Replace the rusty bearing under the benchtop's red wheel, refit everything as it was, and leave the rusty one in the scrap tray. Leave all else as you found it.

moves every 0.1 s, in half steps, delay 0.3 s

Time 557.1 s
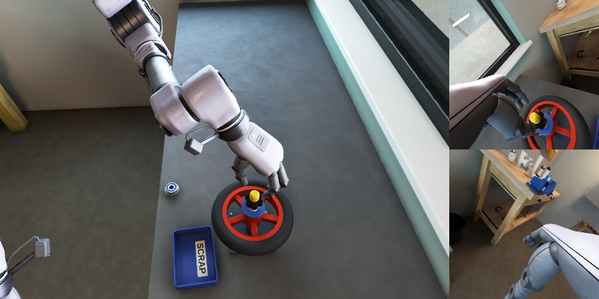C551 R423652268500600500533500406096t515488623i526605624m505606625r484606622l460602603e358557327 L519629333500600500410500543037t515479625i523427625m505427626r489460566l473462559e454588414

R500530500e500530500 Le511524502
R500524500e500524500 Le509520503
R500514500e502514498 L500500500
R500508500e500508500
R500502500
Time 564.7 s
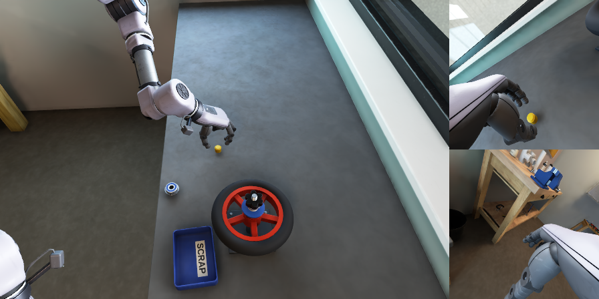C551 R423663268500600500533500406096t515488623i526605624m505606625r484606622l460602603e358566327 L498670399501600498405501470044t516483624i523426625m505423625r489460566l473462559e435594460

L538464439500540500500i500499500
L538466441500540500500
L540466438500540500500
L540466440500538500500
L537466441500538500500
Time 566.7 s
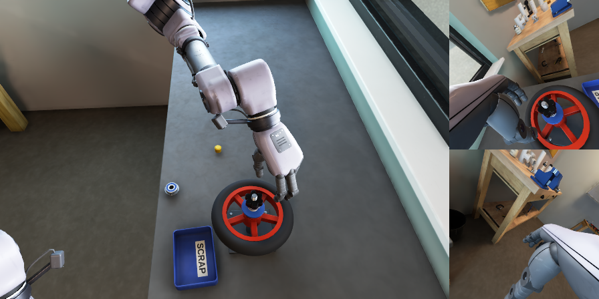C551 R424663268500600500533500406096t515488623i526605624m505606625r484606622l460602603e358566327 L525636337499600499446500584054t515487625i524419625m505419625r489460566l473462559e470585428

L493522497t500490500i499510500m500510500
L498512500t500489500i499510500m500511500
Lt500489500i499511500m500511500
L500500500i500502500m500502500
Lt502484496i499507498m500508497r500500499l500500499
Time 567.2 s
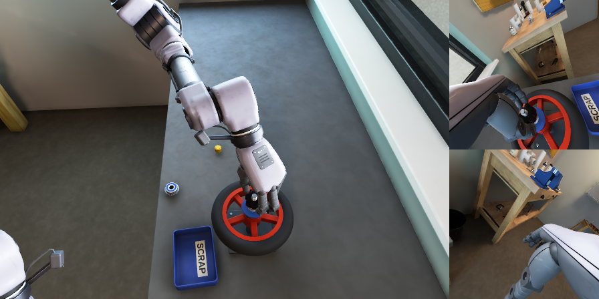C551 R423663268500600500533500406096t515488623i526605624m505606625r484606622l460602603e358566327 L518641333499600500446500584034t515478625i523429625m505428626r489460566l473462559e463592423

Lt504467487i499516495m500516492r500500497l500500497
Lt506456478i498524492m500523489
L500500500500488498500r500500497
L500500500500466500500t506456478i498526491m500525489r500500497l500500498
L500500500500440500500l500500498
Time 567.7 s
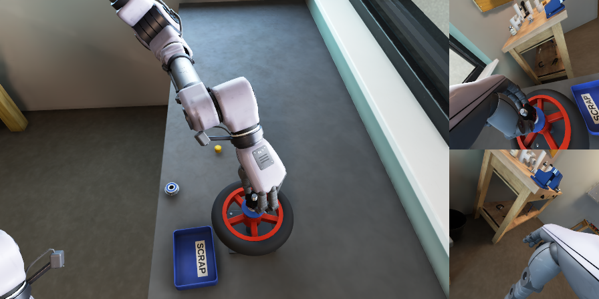C551 R423663268500600500533500406096t515488623i526605624m505606625r484606622l460602603e358566327 L518641333499600500446500584029t515475624i523430625m505430625r489460564l473462557e463592423

L502500500502420500500t509456478r500500497l500500498
L502500502502416500500t512455478l500499498
L500498502502424500500r500499497l500499498
L500498502500448500500
L498500500500476500500r500499498l500499498
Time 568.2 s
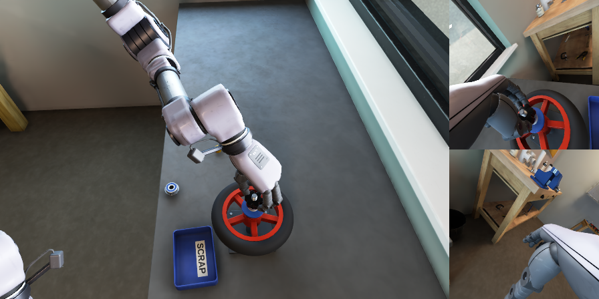C551 R423663268500600500533500406096t515488623i526605624m505606625r484606622l460602603e358566327 L518641332499600499412500547028t511474624i522432625m505430625r489460559l473462554e454598414

hold
hold
Lr500498499l500499499
L502500498t504475492i499513496m500513495r500499500
L504500497t500501500i500501500m500501500r500501500l500500501
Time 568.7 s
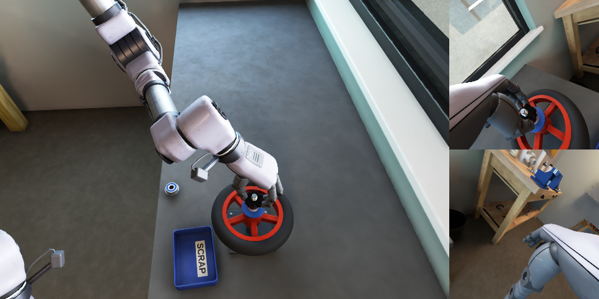C551 R424663268500600500533500406096t515488623i526605624m505606625r484606622l460602603e358566327 L519641333500600499403500524028t515475624i522431625m505431625r488458556l472460551e450599409

L512500498i500499500m500499500l500501501
L520500497i500499500
L525500492t500498499i500498500m500498500
L525500481i500498500m500498500
L525498471t501494499i500495500m500495500r500500501
L531498466500502498500t503492499i501493500m500492500r500501505l500501503
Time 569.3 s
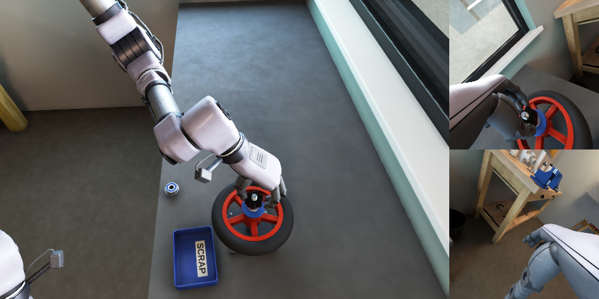C551 R423663268500600500533500406096t515488623i526605624m505606625r484606622l460602603e358566327 L521641332499600499403499525041t514486625i523430625m505430625r488459556l472461552e452598407

L538498473t503489500i501490500m500490500r500500507l500501505
L547496488t501490500i501490500m500490500r500501506
L544498511500504498500t498495500i501489500m500490500r500500505l500501504
L537500526i501493500
L518500535t497502500i500498500m500497500l500500502
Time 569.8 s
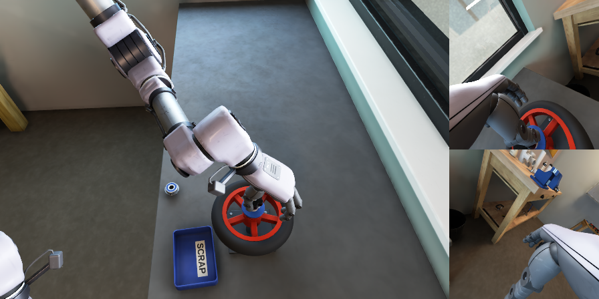C551 R423663268500600500533500406096t515488623i526605624m505606625r484606622l460602603e358566327 L528641325499600499403499525055t518489625i524419626m505419626r489460563l473462556e455594398

L503500540502502500500t497503500m500501500l500500501
L484502537t497505500m500501500
L470502527500502500500t497506500
L461502511t498508500
L458502493500504500500t499509500
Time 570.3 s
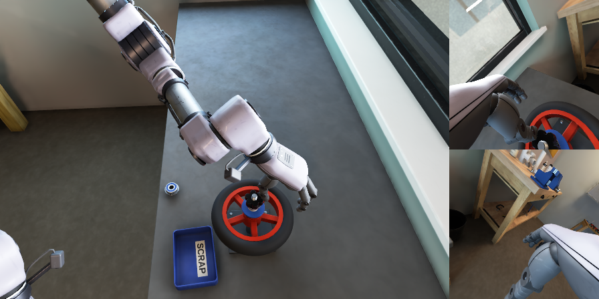C551 R424663268500600500533500406096t515488623i526605624m505606625r484606622l460602603e358566327 L533640333500600500404500527058t516486624i524413626m505413626r489460566l473462559e458593403

L465502474t501508500
L477500459t503506500
R500500498 L496498456t505503500
L515496459498502500500t506499500
L531498470t505495500
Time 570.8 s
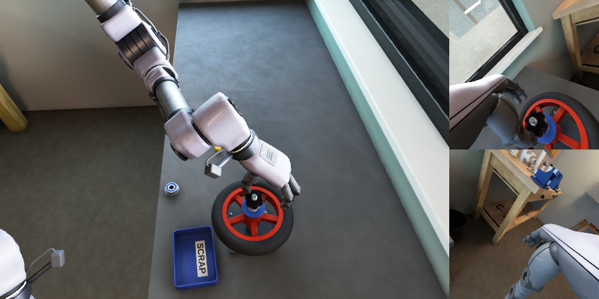C551 R423663269500600500533500406096t515488623i526605624m505606625r484606622l460602603e358566327 L524641333500600500404500529067t510496624i524413626m505413626r489460566l473463559e455596409

L542496485t503493500
L543496505500502498500t500491500
L539496524t496491500
L523500539t494493500
L504502544502504500500t492497500
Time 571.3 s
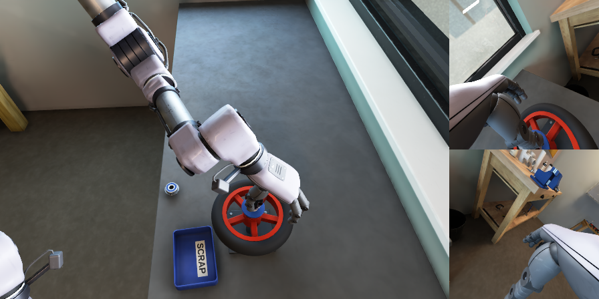C551 R423663268500600500533500406096t515488623i526605624m505606625r484606622l460602603e358566327 L529641325499600499404499529070t521499624i524413626m505413626r489460566l473463559e455594399

L484502537t493502500
L468502528t494505500
L461502511500502500500t496507500
L460502493t499508501
L467500473t501508501
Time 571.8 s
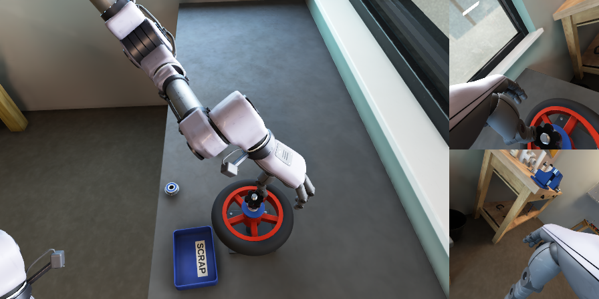C551 R424663269500600500533500406096t515488623i526605624m505606625r484606622l460602603e358566327 L531640334500600500405500531057t514486624i524413626m505413626r489460566l473463559e459594407

L479500461498502500500t503506500
L496498456t505503500
L515498459500502500500t507499500
L531496470500502500500t506495501
L542496485t504491501
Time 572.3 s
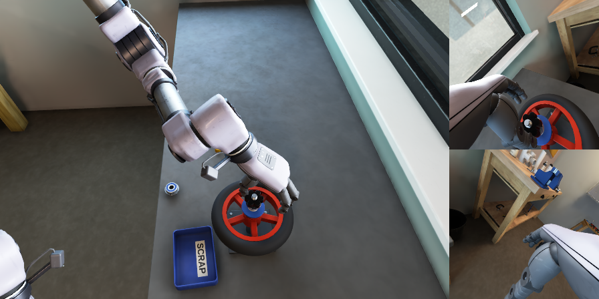C551 R423663269500600500533500406096t515488623i526605624m505606625r484606622l460602603e358566327 L524641329500600500406500533071t510500624i524413626m505413626r489460566l473463559e454596405

L545496504t501489501
L539496524500502498500t497487501
L527498540t495490500
L508500545502504500500t493495499
L484502539t492501499
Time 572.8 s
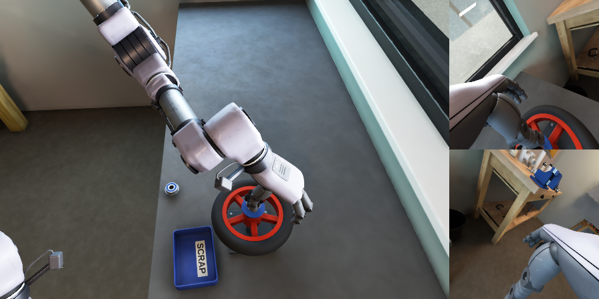C551 R423663268500600500533500406096t515488623i526605624m505606625r484606622l460602603e358566327 L530640325499600499406499533067t522495625i524413626m505413626r489460566l473463559e456594399

L470502525500504500500t493505500
L463502510t495508500
L460502493t498509500
L467500473500502500500t501509500
L479498461t504508500
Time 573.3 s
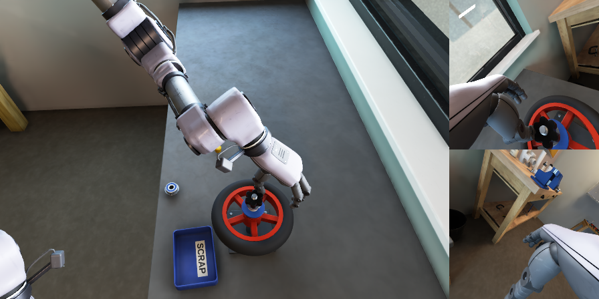C551 R424663269500600500533500406096t515488623i526605624m505606625r484606622l460602603e358566327 L529640334500600500406500535056t512485624i524413626m505413626r489460566l473463559e459594409

L496498454t506504500
L515498459t507499501
L531496468498502500500t506496501
L544494484t504493501
L545494504500502498500t501490501
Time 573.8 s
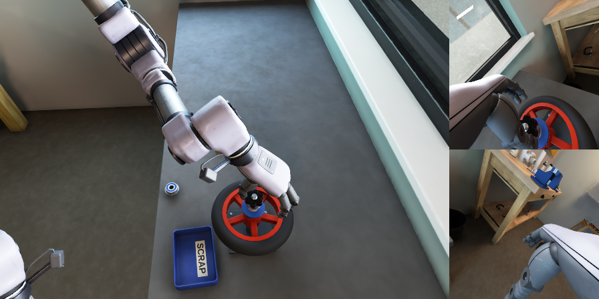C551 R423663269500600500533500406096t515488623i526605624m505606625r484606622l460602603e358566327 L523640328499600500407499537071t512500624i524413626m505413626r489460566l473463559e454596405

L541496523t497489500
L527498538502504498500t495490500
L506502546t493496500
L485502541t492501500
L469504530500502500500t493505500
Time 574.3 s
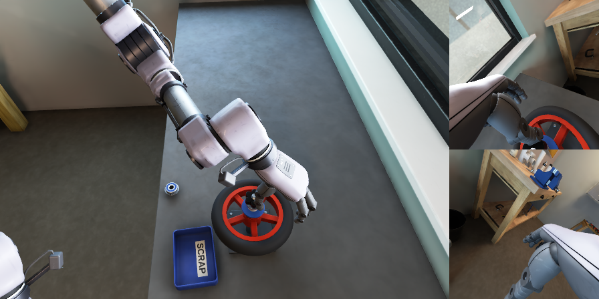C551 R424663268500600500533500406096t515488623i526605624m505606625r484606622l460602603e358566327 L533639328499600499407500538059t521488624i524413626m505413626r489460566l473463559e459593402

L461502509t495508500
L460502491500502500500t498510500
L467500473t501510500
L479498461498502500500t504507500
L498498456t506503500
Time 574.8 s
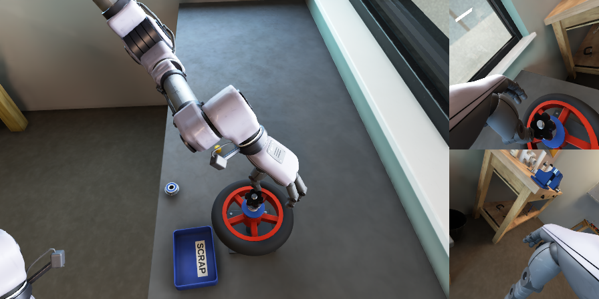C551 R424663269500600500533500406096t515488623i526605624m505606625r484606622l460602603e358566327 L526640334500600500408500539061t509489624i524413626m505413626r489460566l473463559e457595411

L518496460500502500500t507499500
L531496468t506495500
L544494484t503493500
L545496504500502498500t500492500
L541496525t496492500
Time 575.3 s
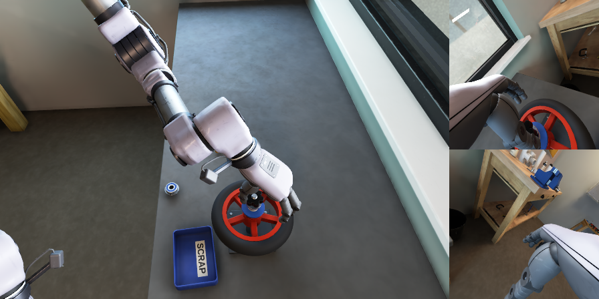C551 R423663268500600500533500406096t515488623i526605624m505606625r484606622l460602603e358566327 L524640326499600500409499541072t516501624i524413626m505413626r489460566l473463559e455596404

L525498538t494494500
L506500546t492499500
L488502539500504500500t492504500
L480504528t494507500
L482500513t497506500
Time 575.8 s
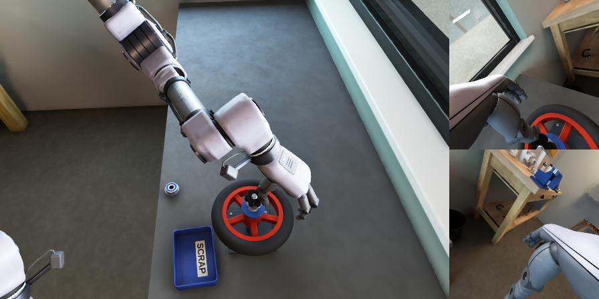C551 R424663268500600500533500406096t515488623i526605624m505606625r484606622l460602603e358566327 L533639329500600499409500541057t519486624i524413626m505413626r489460566l473463559e459593403

Lt499505500
Lt502502501
Lt503501501
Lt503499500
hold
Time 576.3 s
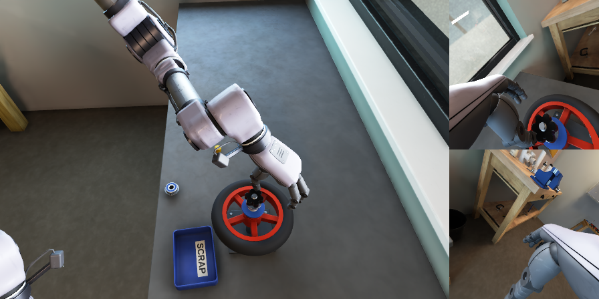C551 R423663268500600500533500406096t515488623i526605624m505606625r484606622l460602603e358566327 L529639334500600499410500543065t512494624i524413626m505413626r489460566l473463559e460594412

Lt503499500
L502500498
hold
hold
Lt503498500
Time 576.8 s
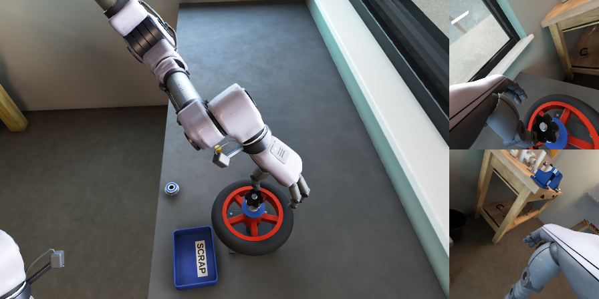C551 R423663269500600500533500406096t515488623i526605624m505606625r484606622l460602603e358566327 L529639334500600499410500543065t514494624i524413626m505413626r489460566l473463559e460594412

hold
L498500498
L489500498t504498500
L479500496
L469500487
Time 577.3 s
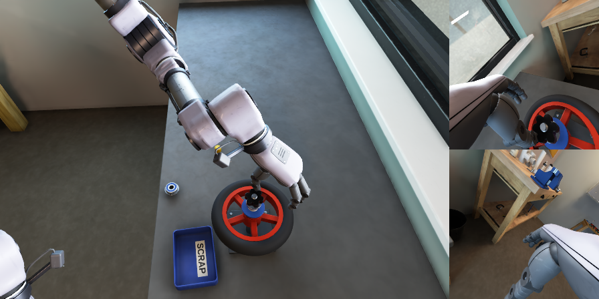C551 R423663269500600500533500406096t515488623i526605624m505606625r484606622l460602603e358566327 L530639334499600499410500543065t514494624i524413626m505413626r489460566l473463559e460594412

L469500475
L479500461
L495498456t504494501
L514496461t503492501
L527498471t501491501
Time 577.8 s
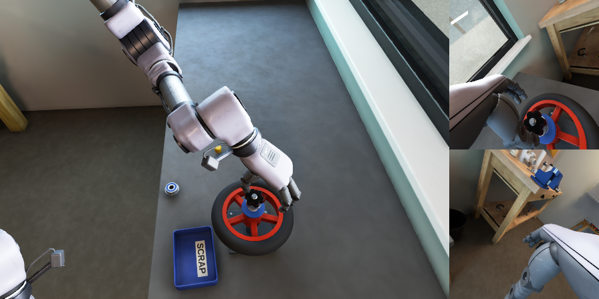C551 R423663269500600500533500406096t515488623i526605624m505606625r484606622l460602603e358566327 L523640330499600499410500543069t516498624i524413626m505413626r489460566l473463559e456596409

L536500488t498493500
L539500503t497496500
L534500519t496500500
L522500531t497502500
L506500537t498504500
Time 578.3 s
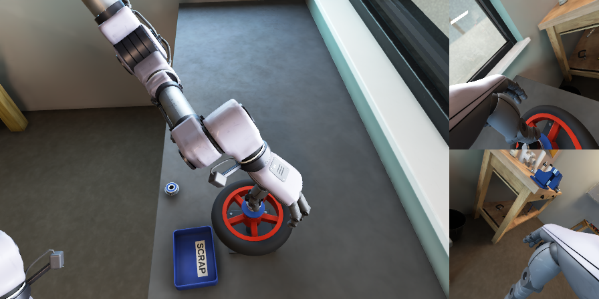C551 R423663268500600500533500406096t515488623i526605624m505606625r484606622l460602603e358566327 L529639324499600499410500543060t519489625i524413626m505413626r489460566l473463559e457594400

L492500536
L483502529t499506500
L479502520t499506499
L487498518
L496492521t502504500
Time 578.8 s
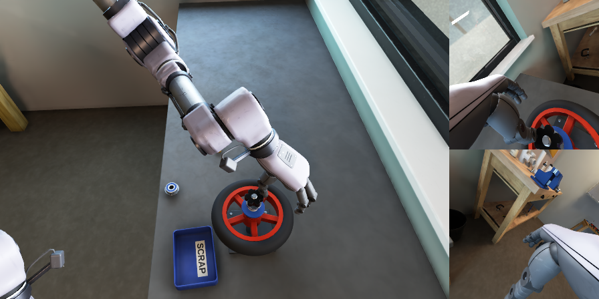C551 R424663268500600500533500406096t515488623i526605624m505606625r484606622l460602603e358566327 L532639332500600499410500543061t515490625i524413626m505413626r489460566l473463559e460593407

L481490518t502502500
L458492505t501497500i500501500m500502500
L445498487t501494500i500504500m500505500
L451500474t500494500m500505500
L470498477t500494500i500504500m500504500
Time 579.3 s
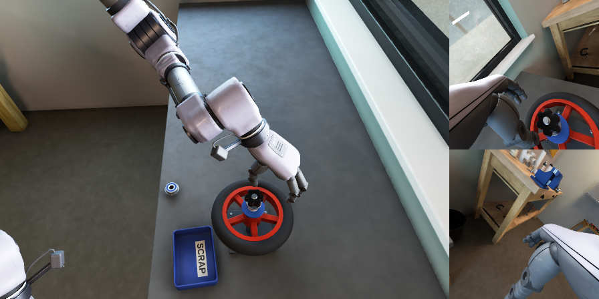C551 R424663268500600500533500406096t515488623i526605624m505606625r484606622l460602603e358566327 L526637337500600499410500543066t515495624i524414626m505414626r489460566l473463559e459594417

L485498486t500495500i500502500m500502499
Lt501484498i499508499m500508498r500500498l500500498
Lt500499500i500501500m500501500r500500501l500500501
Lr500500501l500500501
hold
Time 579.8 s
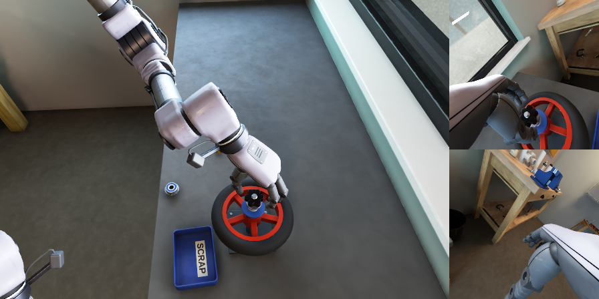C551 R423663268500600500533500406096t515488623i526605624m505606625r484606622l460602603e358566327 L518637332500600499410500543048t515484624i523420625m505421625r489460565l473463559e454597413

hold
Lm500499500
L500500502
hold
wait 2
L500504500500506500500
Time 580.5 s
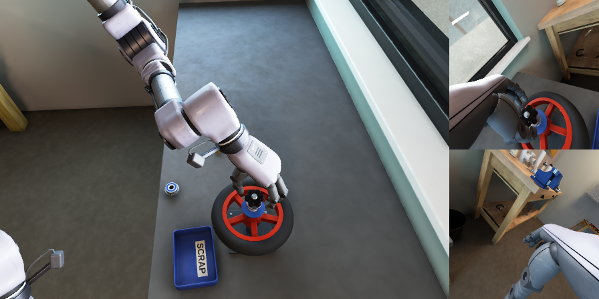C551 R423663268500600500533500406096t515488623i526605624m505606625r484606622l460602603e358566327 L519637332500600499410500543051t515486624i524419626m505420625r489460566l473463560e454597414

L500508500500512500500t500498500i500502500m500502500
L500510502500516500500t500495500i500505500m500505500
L500508500500514500500t500491500i499508500m500508500
L498504500500510500500t500489500i499510500m500510500
Lt500489500i499511500m500511500
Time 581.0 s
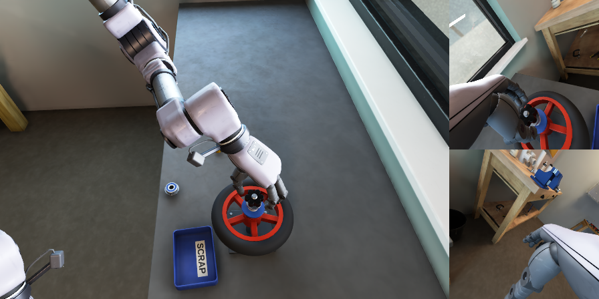C551 R423663268500600500533500406096t515488623i526605624m505606625r484606622l460602603e358566327 L519638333500600499412500548050t515485624i523420626m505421625r489460566l473463560e455597415

L500500500t500498499i500503499m500502499
Lt501488497i500506498m500505497r500500498l500500498
Lt502477493i499510497m500509496r500500497
Lt503473492i499512497m500511496l500500497
L500498500500494500500t503473492i499514497m500513496r500500497
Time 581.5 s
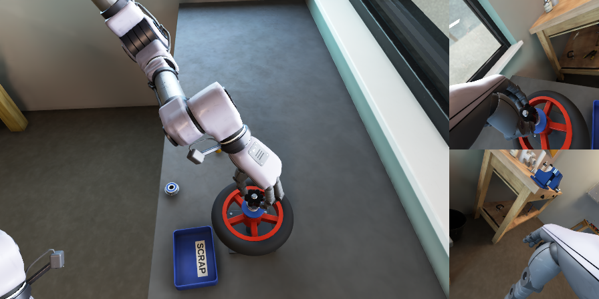C551 R423663268500600500533500406096t515488623i526605624m505606625r484606622l460602603e358566327 L519639333500600499415500553032t515477624i523430625m505430625r489460566l473463559e455597416

L500496500500486500500m500514496r500500497l500500498
L500492498500480500500i499515496l500500498
L500490498500476500500t503474491r500500497l500500498
L500490500500478500500
L500494500500482500500r500499497l500499498
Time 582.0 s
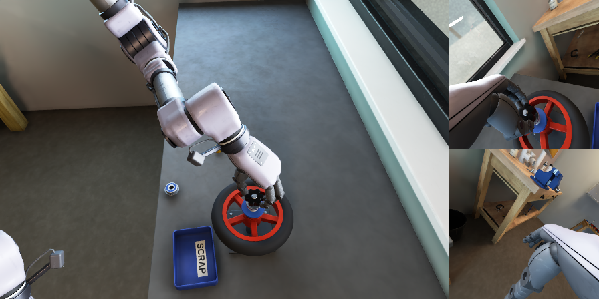C551 R423663268500600500533500406096t515488623i526605624m505606625r484606622l460602603e358566327 L518638333499600499411500546029t515475624i522430625m505431625r489460561l473462556e454597414

hold
hold
Lr500499498l500499498
hold
L500496500
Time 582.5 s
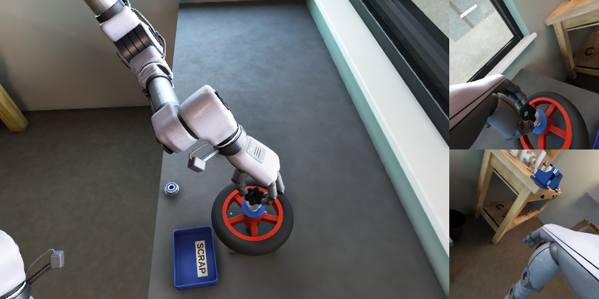C551 R423663268500600500533500406096t515488623i526605624m505606625r484606622l460602603e358566327 L518637333500600499406500534029t514475624i522431625m505431625r488459557l473462553e453598411

L500482500
L500468502
L499460504
L494464513
L480488538500502500500
L466516563500504500500
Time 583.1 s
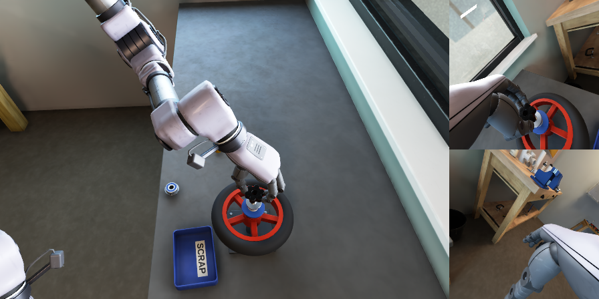C551 R423663268500600500533500406096t515488623i526605624m505606625r484606622l460602603e358566327 L518633333500600499406500534029t514475624i522431625m505431625r488458556l472461551e455597412

L455540583502506502500
L456548585500506502500
L456552587500506500500
L454556589500506500500
L454558587
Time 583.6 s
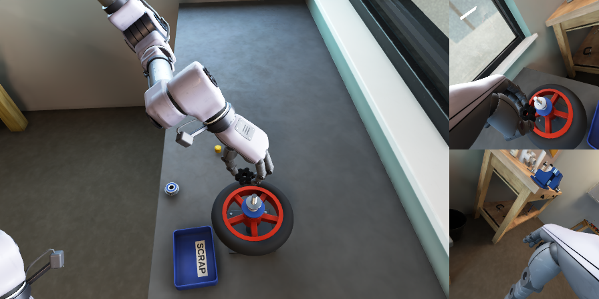C551 R423663269500600500533500406096t515488623i526605624m505606625r484606622l460602603e358566327 L511634347500600500407500537029t514475624i522431625m505431625r488458556l472461551e454596433

L455562583500504502500
L460574574500504502500
L468588560500504500500
L479598540500504500500t504474491r500499500l500499499
L486602525
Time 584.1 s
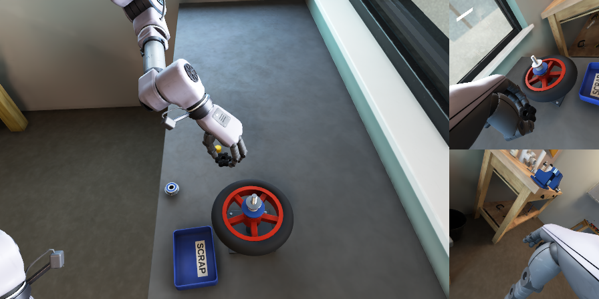C551 R423663268500600500533500406096t515488623i526605624m505606625r484606622l460602603e358566327 L501648366500600500408500540029t514475624i522431625m505431625r488458556l472461551e449591454

L492594514
L495578505t503480494i499511497m500510496
L500552500t501493499i500504499m500503499
L502526500t499500500i500499500m500499500
L502508500t499500500
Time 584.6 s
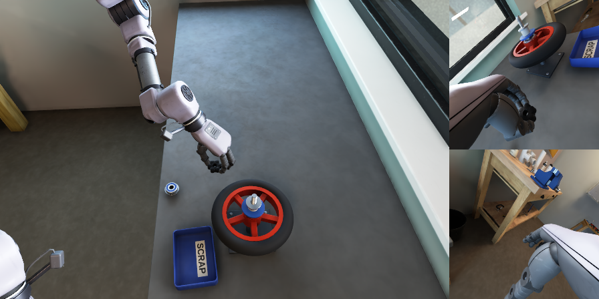C551 R423663268500600500533500406096t515488623i526605624m505606625r484606622l460602603e358566327 L495672377499600500410499543029t515475624i522431625m505431625r488457556l472460550e437596455

Lt500500499i500499500m500499500
Li500499500m500499500
Lt500502500i500497500m500497500
Lt500507500i501494500m500494500r500501503l500501503
Lt500511501i501492500m500491500r500502506l501502505
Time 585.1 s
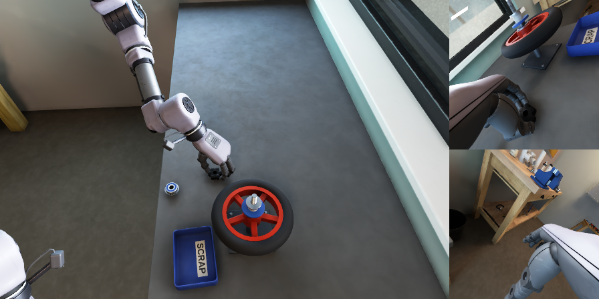C551 R423663268500600500533500406096t515488623i526605624m505606625r484606622l460602603e358566327 L495679377500600500410500543033t515477624i523429625m505429625r488457556l472460550e434598452

Lt500508501m500494500r500503507l501502506
L500486500r500502506l500501505
L500468500r500501504l500500504
L504438499t501499500
L509416494r500500502
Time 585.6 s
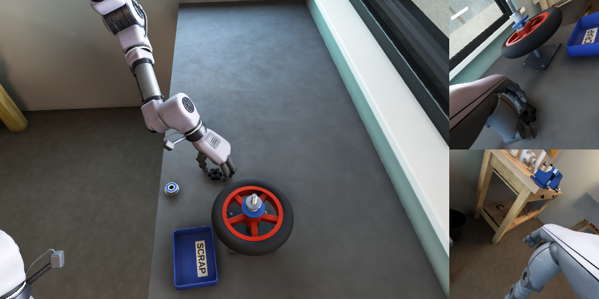C551 R423663268500600500533500406096t515488623i526605624m505606625r484606622l460602603e358566327 L495679377500600500410500543052t515487625i523420625m505420625r489460562l473462556e434598452

L523404482
L535408468
L551416453
L562426445
L567438442500500500500
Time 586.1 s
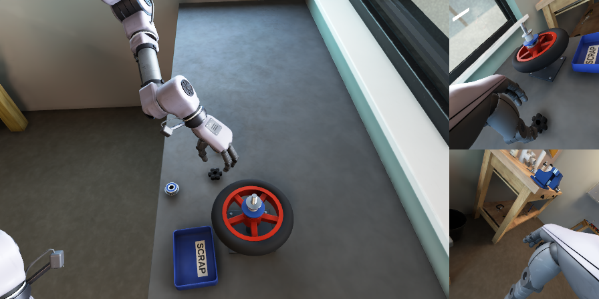C551 R423663269500600500533500406096t515488623i526605624m505606625r484606622l460602603e358566327 L498661375500600500410500543052t515487625i524420625m505420625r489460566l473462559e445591458

L571444439
L572446435
L565450432
L549462429
L530478424
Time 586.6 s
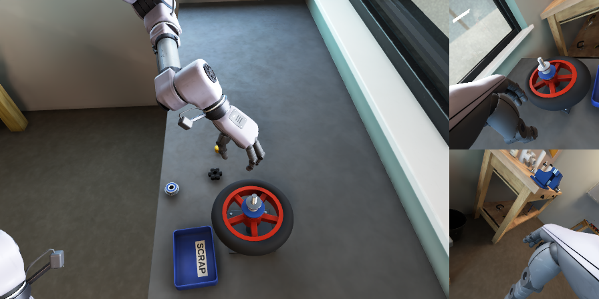C551 R423663268500600500533500406096t515488623i526605624m505606625r484606622l460602603e358566327 L513645362499600500410500543052t515487625i524420625m505420625r489460566l473462559e459588448

L501500425
L484516430
L476524441
L478526453t500499500i500501500m500502500
L485526472t500495500i500505500m500505500
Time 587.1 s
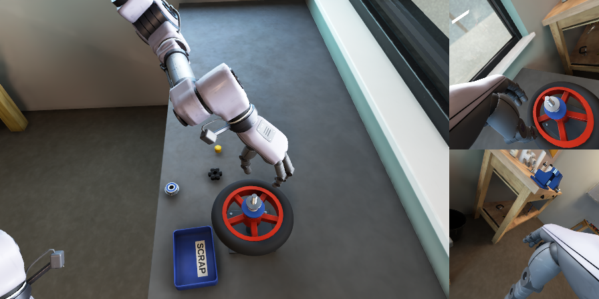C551 R424663268500600500533500406096t515488623i526605624m505606625r484606622l460602603e358566327 L523637341499600500410499543052t515487625i524420625m505420625r489460566l473462559e458595421

L492526487t500492500i499508500m500508500
L497516496t500490500i499510500m500510500
Lt500489500i499511500m500511500
Lt500489500i499511500m500511500
Lt500498500i499509500m500502500
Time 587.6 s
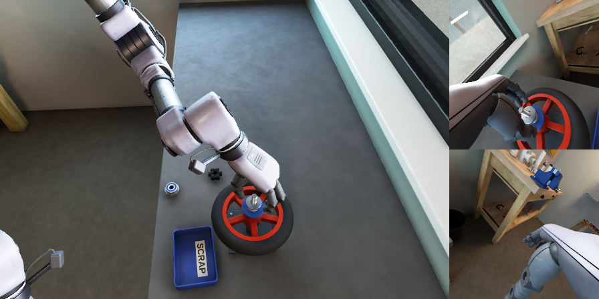C551 R423663268500600500533500406096t515488623i526605624m505606625r484606622l460602603e358566327 L518644333499600500410500543040t515481625i523426625m505426625r489460566l473462559e452598413

L500502502t500495498i500501499m500501498r500500499
Lm500501498r500500497l500500498
L500500502t501492498
L500488500t501494499i500502500r500500497l500500498
L502476500i500503499r500500497l500500498
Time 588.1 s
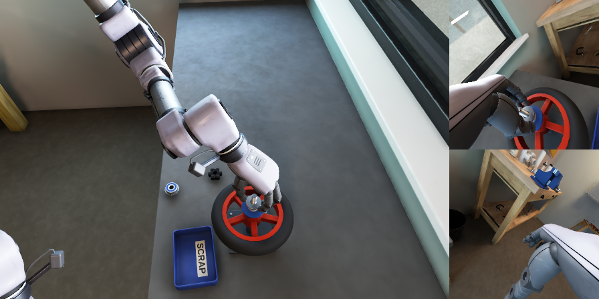C551 R423663268500600500533500406096t515488623i526605624m505606625r484606622l460602603e358566327 L519644333500600500410500543029t515478625i522434626m505433626r489460566l473462559e452598413

L502466500
L500460498t500495499r500499498l500500498
L500454500
L500450502
L494462513
